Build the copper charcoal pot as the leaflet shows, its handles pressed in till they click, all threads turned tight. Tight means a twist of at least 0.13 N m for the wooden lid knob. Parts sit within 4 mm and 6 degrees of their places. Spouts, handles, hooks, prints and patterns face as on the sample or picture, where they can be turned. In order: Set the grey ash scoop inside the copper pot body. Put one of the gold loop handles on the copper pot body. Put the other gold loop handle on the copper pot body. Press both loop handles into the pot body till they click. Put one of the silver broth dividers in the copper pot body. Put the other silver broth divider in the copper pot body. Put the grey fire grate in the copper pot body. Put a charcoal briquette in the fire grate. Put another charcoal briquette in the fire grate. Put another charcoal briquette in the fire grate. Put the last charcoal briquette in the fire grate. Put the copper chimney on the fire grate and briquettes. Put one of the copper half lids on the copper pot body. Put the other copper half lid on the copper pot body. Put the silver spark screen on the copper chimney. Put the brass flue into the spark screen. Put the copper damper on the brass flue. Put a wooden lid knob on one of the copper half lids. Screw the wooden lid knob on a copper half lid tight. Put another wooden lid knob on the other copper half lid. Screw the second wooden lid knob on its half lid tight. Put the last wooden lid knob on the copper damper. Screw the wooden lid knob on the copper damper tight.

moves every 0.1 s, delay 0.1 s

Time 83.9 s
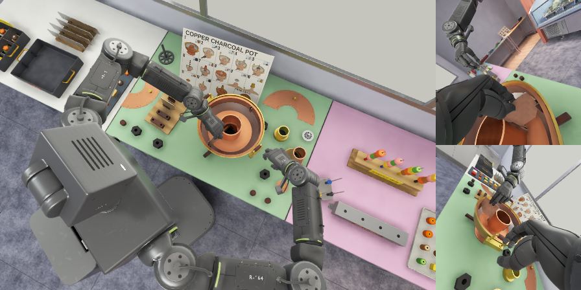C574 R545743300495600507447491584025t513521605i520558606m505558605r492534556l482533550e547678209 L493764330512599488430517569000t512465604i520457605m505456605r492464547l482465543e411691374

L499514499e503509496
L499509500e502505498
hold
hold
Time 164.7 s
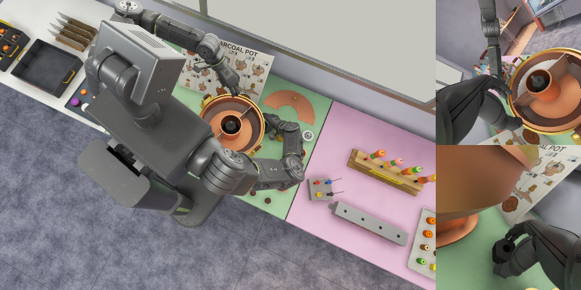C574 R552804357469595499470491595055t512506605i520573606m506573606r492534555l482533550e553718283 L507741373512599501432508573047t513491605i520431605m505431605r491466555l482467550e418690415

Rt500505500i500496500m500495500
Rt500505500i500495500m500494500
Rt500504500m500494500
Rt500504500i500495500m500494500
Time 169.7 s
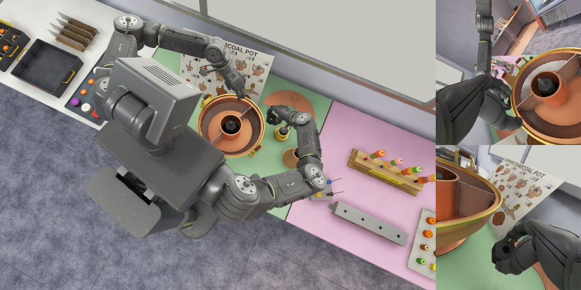C574 R560778360470595497462491592038t512512604i520564606m505563605r492535547l482535542e568706276 L512740374512599500431508572047t513491605i520431605m505431605r491466555l482467550e419688398

R501432500500490500500e522466496 L494499537
R480441494500490501500 L496499521
R460453487500490501500 L498499510
R443469483500490501500 L499499502
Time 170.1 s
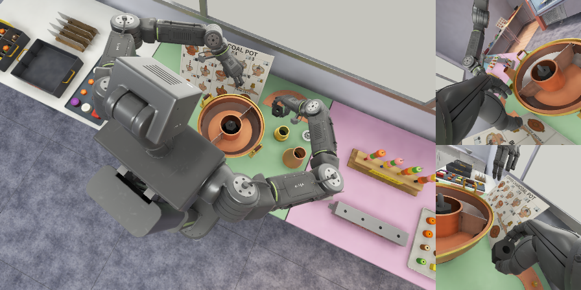C574 R557758359471595493452491587038t512512604i520564606m505563605r492535547l482535542e575696272 L511740384512599500431508572047t513491605i520431605m505431605r491466555l482467550e418688398

R434482480500490501500
R430491480500490501500
R429496480499491501500e500500500
R428497480499491501500
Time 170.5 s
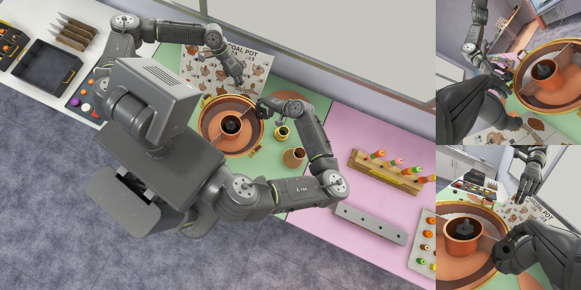C574 R538753353472595490444491582038t512513604i520564606m505563605r492535547l482535542e576695269 L511740384512599501431508572047t513491605i520431605m505431605r491466555l482467550e418687398

R429496480500491501500
R436492482500491501500
R446490484500491501500
R464497490
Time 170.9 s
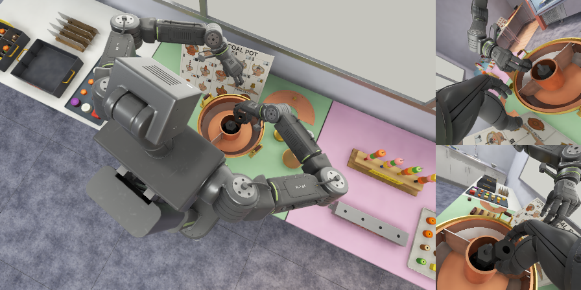C574 R516752347473595487436492576038t512513604i520564606m505563605r492535547l482535542e576695270 L511740384512599501431508572047t513491605i520431605m505431605r491466555l482467550e418687398

R481506494500496500500
R493510497
hold
hold
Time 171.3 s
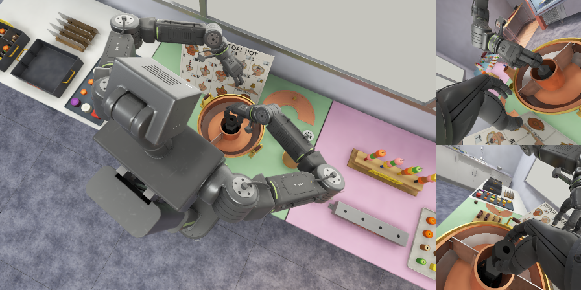C574 R510753345473595486432492573038t512513604i520564606m505563605r492535547l482535542e574698273 L511740384512599501431508572047t513491605i520431605m505431605r491466555l482467550e418687398

R500500499
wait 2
R499501501501499500500
R499503501t500516497m500490497r499501500
R499507501
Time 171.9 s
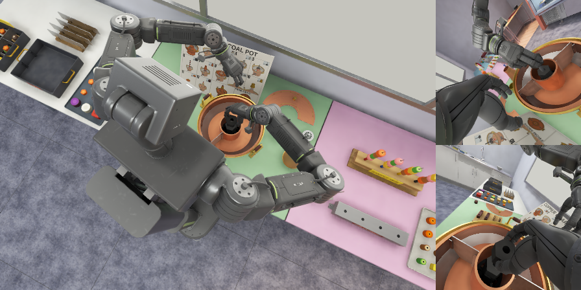C574 R510753345473595486432492573038t512513604i520564606m505563605r492535547l482535542e574698273 L511740384512599501431508572047t513491605i520431605m505431605r491466555l482467550e418687398

R499510500
R499512499
R499514499
R500516499
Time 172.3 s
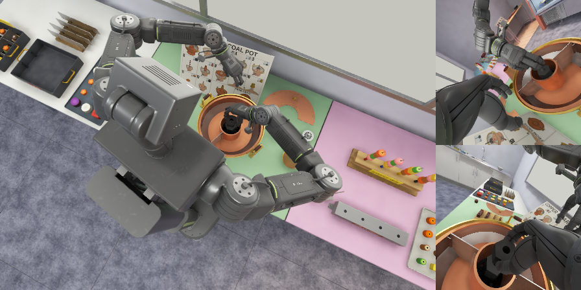C574 R510756346473595486431491572038t512512604i520563606m505563605r491536547l482535542e573699273 L511740384512599501431508572047t513491605i520431605m505431605r491466555l482467550e418687398

R500518499
R500517499
R499514499
R499509499
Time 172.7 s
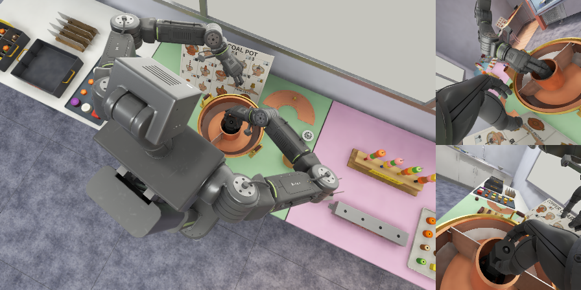C574 R510763346473595486432491572038t512512604i520563606m505563605r491536547l482535542e571702273 L511740384512599501431508572047t513491605i520431605m505431605r491466555l482467550e418687398

R499504499
hold
hold
Rt501512499i499495499m500493498
R500499499500501500500t500504500i500498500m500497500
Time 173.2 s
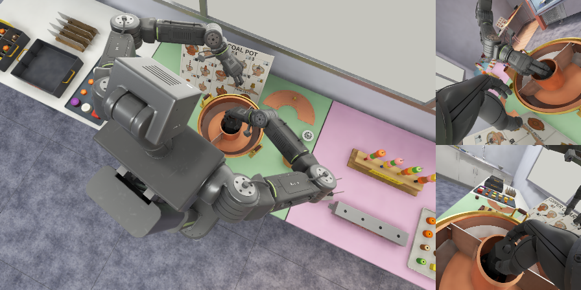C574 R510764346473595486432491572038t512512604i520563606m505563605r491536547l482535542e571703274 L511740384512599501431508572047t513491605i520431605m505431605r491466555l482467550e418687398

R500498499t500499500i500501500m500501500
R500496499500500500500t500499500i500502500
R499489499t500499500i500502500m500502500e504492503
R499480499t500498500i500503500m500502500
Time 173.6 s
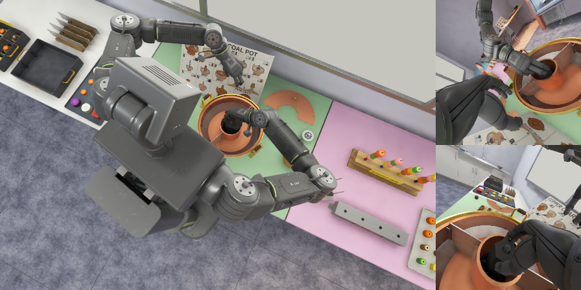C574 R510764346473595486432491573042t512510604i520565606m505564605r491536547l482535542e571703273 L511740384512599501431508572047t513491605i520431605m505431605r491466555l482467550e418688398

R501469498t500495500i500507500m500507500r500499501l500499501
R507464496501500499500t501490500i500511500m500512500r500500503l501498502
R524472489502500497500t501489500i500513500m500514500r500499504l500499503
R543485481502501495500l501498504
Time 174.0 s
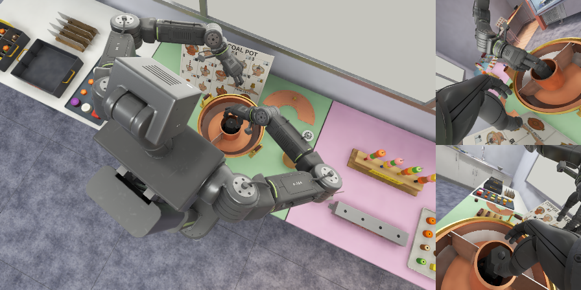C574 R511754345474596487432491573058t512503605i520574606m505574606r491536549l482534544e575697271 L511740384512599501431508572047t513491605i520431605m505431605r491466555l482467550e418687398

R558498475503502494500t500497500r501498504l500499505
R564506472503502494500r500499504
R566510472503502494500r500499503
R566512472503502493500l501500501e504485464
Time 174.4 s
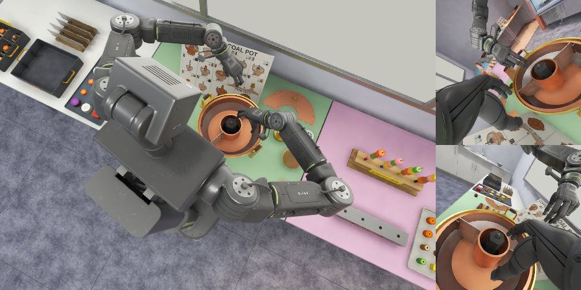C574 R529753338480597491433493574070t512498605i520581606m505581605r492534554l482533549e578692257 L511740384512599501431508572047t513491605i520431605m505431605r491466555l482467550e418687398

R566513473503502493500r500500501
R565514473503502492500
R565514473503502493500
R565515472503502493500
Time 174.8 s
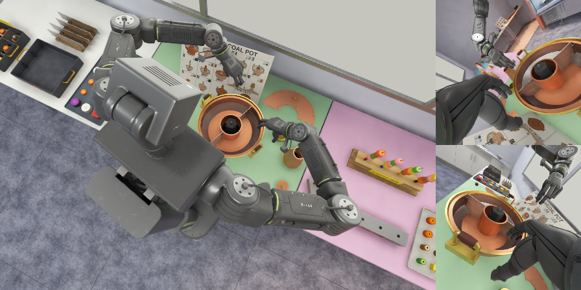C574 R549757331486599494434495575070t512498605i520581606m505581605r492534555l482533550e579688249 L511740384512599501431508572047t513491605i520431605m505431605r491466555l482467550e418688398

R565516472503502493500
R563517473503501492500
R558518476502501493500
R549519479502501493500
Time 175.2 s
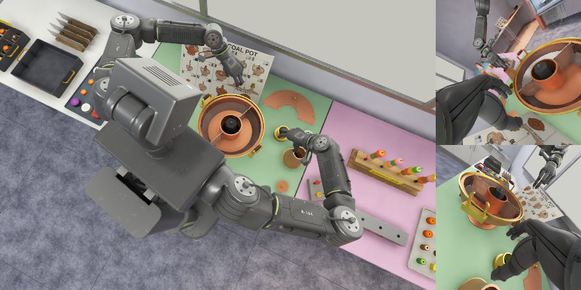C574 R573764321494600499435497576070t512498605i520581606m505581605r492534555l482533550e577687241 L511740384512599501431508572047t513491605i520431605m505431605r491466555l482467550e418688398

R534520485
R520520491e499506506
R508515496500501498500
hold
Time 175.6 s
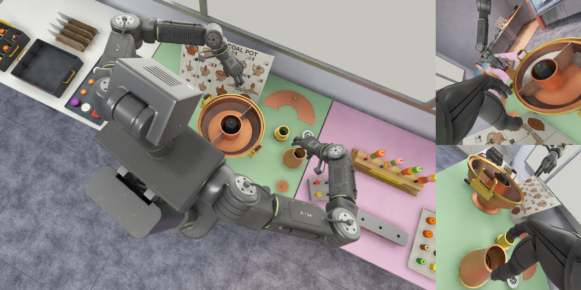C574 R585770316498600500436499577070t512498605i520581606m505581605r492534555l482533550e577689242 L511740384512599501431508572047t513491605i520431605m505431605r491466555l482467550e418688398

hold
hold
hold
R498504499
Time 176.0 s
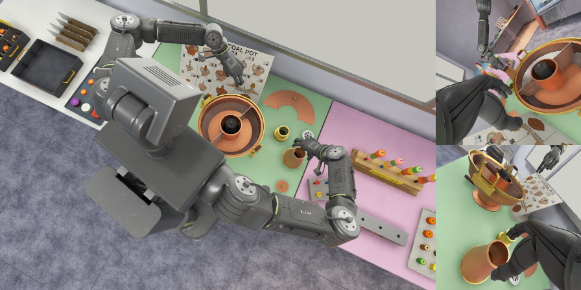C574 R586772316500600500436500577070t512498605i520581606m505581605r492534555l482533550e577690242 L511740384512599501431508572047t513491605i520431605m505431605r491466555l482467550e418688398

R498510499
R498515499
R498517500
R499516500
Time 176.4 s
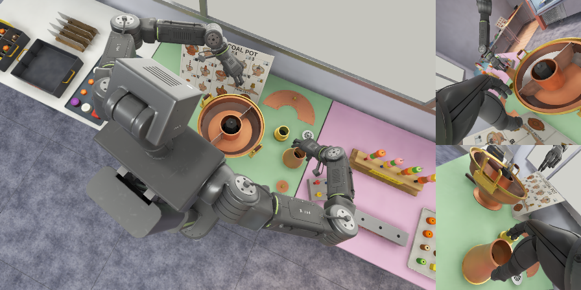C574 R585776316499600500436500577070t512498605i520581606m505581605r492534555l482533550e576692244 L511740384512599501431508572047t513491605i520431605m505431605r491466555l482467550e418688398

R499514500
R499509499
hold
R499501499500500499500
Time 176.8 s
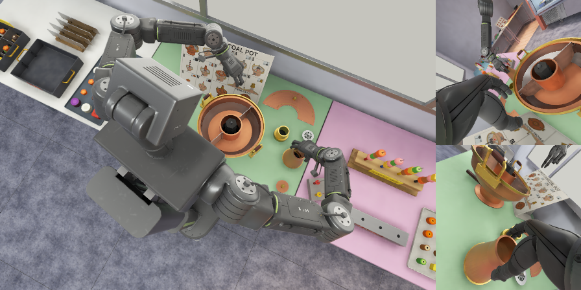C574 R585780316499600500436500577070t512498605i520581606m505581605r492534555l482533550e576694245 L511740384512599501431508572047t513491605i520431605m505431605r491466555l482467550e418688398

hold
hold
R499499500
Rt501504500i500497500m500495500
hold
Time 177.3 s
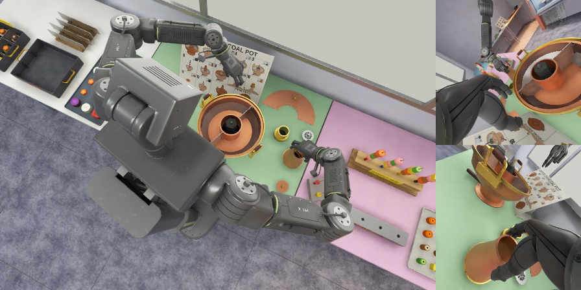C574 R585780316500600500436500577068t512499605i520580606m505580605r492534555l482533550e576694245 L511740384512599501431508572047t513491605i520431605m505431605r491466555l482467550e418688398

Rt500504500i500497500
Rt500504500i500497500m500495500
Rt500504500i500497500m500495500
Rt500504500i500497500m500495500
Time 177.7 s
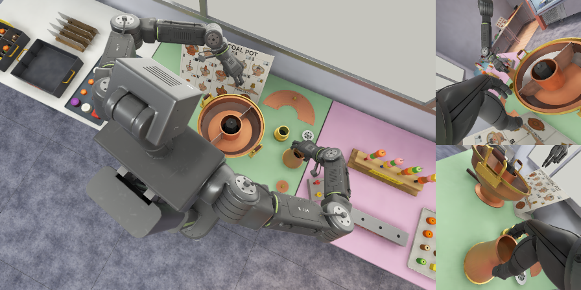C574 R585780316500600500436500577059t513504605i520576606m505574605r492534555l482533550e576694245 L511740384512599501431508572047t513491605i520431605m505431605r491466555l482467550e418688398

Rt500503500i500497500m500495500
Rt500499500i500497500m500500499
Ri500497500
Ri500497500
Ri500497500
Rt500503500i500500499m500498500
Rt500512500i500496500m500494500r500500498l500501499
Rt501520498i499492500m500490499l500500498
R499494499t501521498i499490500m500490499r500500497
R499485499t501521497i499489499m500488498l501500498
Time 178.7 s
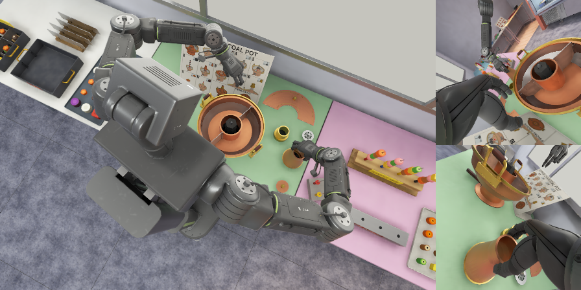C574 R585780316500600500436500577052t513507605i520571605m505571605r492534554l482533549e576694245 L511740384512599501431508572047t513491605i520431605m505431605r491466555l482467550e418688398

R497472502500499500500t501521497i499488499r500500498l501501498
R493458506500497500500r500500498
R488447513500495500500i499489499r500500498l500500498
R482441520500493500500
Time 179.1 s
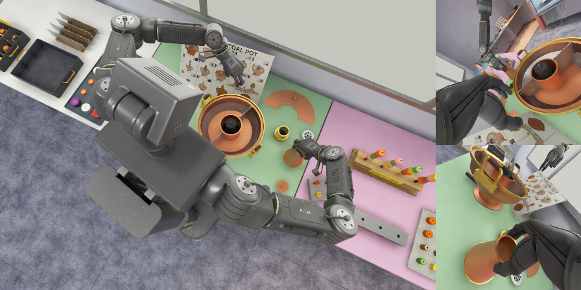C574 R585773317500600500435500576051t513507605i520571606m505571605r492534551l483533546e577691243 L511740384512599501431508572047t513491605i520431605m505431605r491466555l482467550e418688398

R477440525500492500500r500500498l500500498e508480507
R474441529500491500500e508482512
R472442530500491500500
R470443531500491501500r500501498l500501499
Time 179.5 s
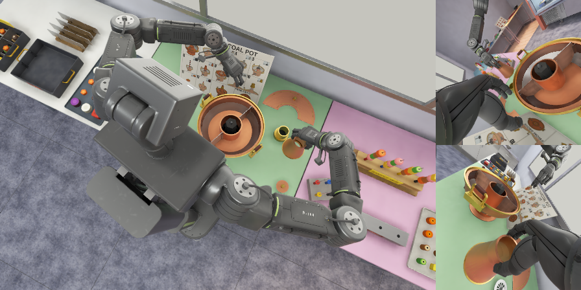C574 R579754324501600500429501571051t513507605i520571606m505571605r492534549l482533544e579684243 L511740384512599501431508572047t513491605i520431605m505431605r491466555l482467550e418687398

R467445531500491501500
R463448532500491501500
R458455532500491500500
R452463531500491500500e504495535
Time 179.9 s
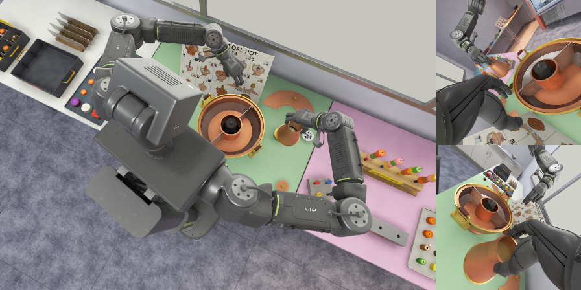C574 R569737335500600500422500563051t513507605i520571606m505571605r492535547l482534543e581680250 L511740384512599501431508572047t513491605i520431605m505431605r491466555l482467550e418688398

R445473529500491500500e502498537
R439482525501491500500t500521497r500501499l500501499e500500537
R434489518501491500500e498503536
R432490512501491501500e497503534
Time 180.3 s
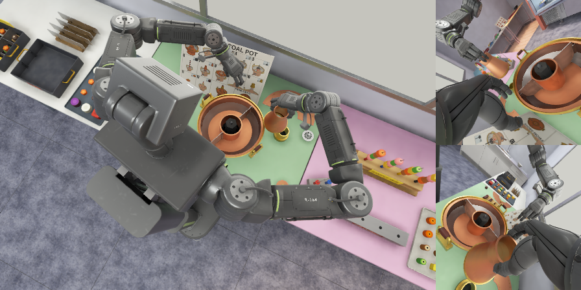C574 R550726346501600500416501554051t513507605i520571605m505571605r492535547l482535543e582679264 L511740384512599501431508572047t513491605i520431605m505431605r491466555l482467550e418687398

R431489505500491501500e496503533
R431487498500491501500e495501532
R432489494500491500500e494502531
R434496491500491500500e493504530
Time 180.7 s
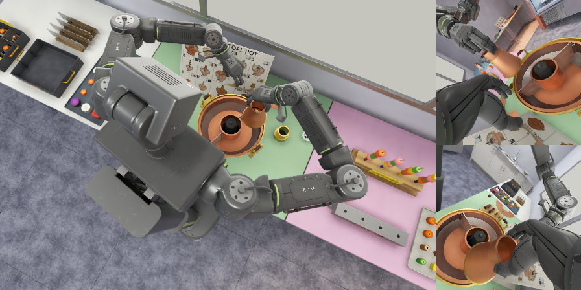C574 R530724348500600500411501546051t512507605i520570605m505571605r492536547l482535542e581680271 L511740384512599501431508572047t513491605i520431605m505431605r491466555l482467550e418688398

R444508491500492501500e491510527
R462522493500493501500e492514518
R480529496500495501500
R493529498
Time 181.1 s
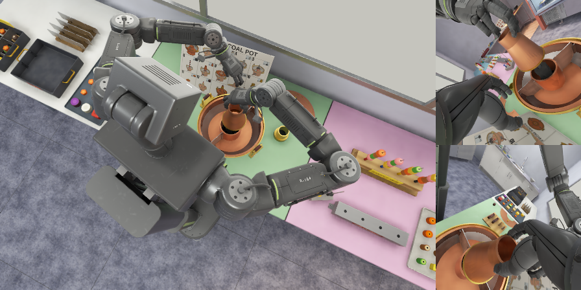C574 R511725345500600500407501537051t512507605i520570605m505571605r492536547l482535542e578682280 L511740384512599501431508572047t513491605i520431605m505431605r491466555l482467550e418687398

R498521498501498500500
R500511498
hold
R500500499500500500500t502522497
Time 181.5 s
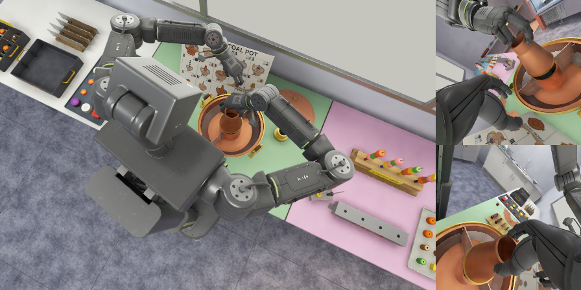C574 R509734345500600500406500534051t512507605i520570605m505571605r492536547l482535542e577687281 L511740384512599501431508572047t513491605i520431605m505431605r491466555l482467550e418687398

R499499499
hold
hold
R500500499
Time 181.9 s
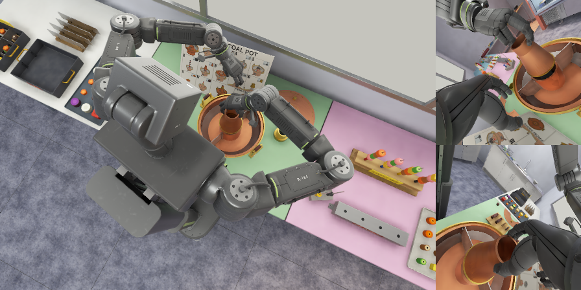C574 R509734345500600500406500534051t513507605i520570605m505571605r492536547l482535542e577687281 L511740384512599501431508572047t513491605i520431605m505431605r491466555l482467550e418687398

R501502499500501500500
R501505499
R500508499
R499510499
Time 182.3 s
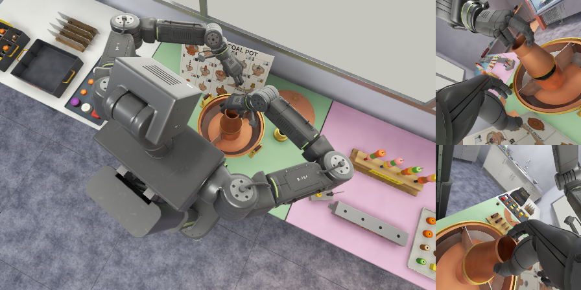C574 R510735345500600500406500535051t513507605i520570605m505571605r492536547l482535542e577687280 L511740384512599501431508572047t513491605i520431605m505431605r491466555l482467550e418687398

R499511499
R499511499
R500511499
hold
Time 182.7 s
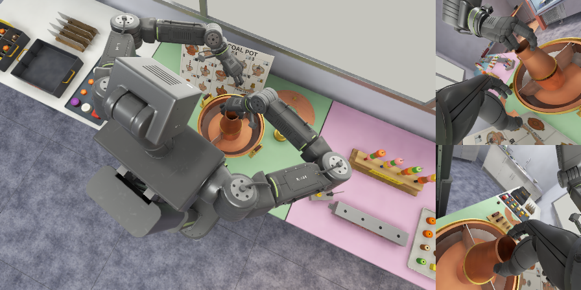C574 R510740345500600500406500535051t513507605i520570605m505571605r492536547l482535542e576690280 L511740384512599501431508572047t513491605i520431605m505431605r491466555l482467550e418687398

R500503498
R499500498
hold
hold
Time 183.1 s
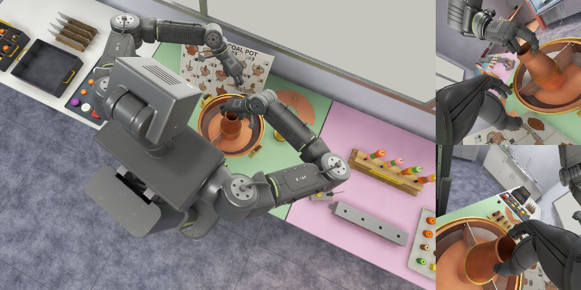C574 R510741345500600500406500535051t513507605i520570605m505571605r492536547l482535542e576690280 L511740384512599501431508572047t513491605i520431605m505431605r491466555l482467550e418687398

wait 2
Rt501511499i500495500m500494499 L491504504501499500500t499494500i500506500m500506500
R499499499500501500500t499500500i500500501m500499500 L482510511501498501500t499489500i500511500m500511500
R499499499500500500500t500499500i500501500m500501500 L468518520501497502500t500495500i500502500m500502500
R499497499t500499500i500502500m500502500 L458524527501496503500t500499500i500501500m500501500
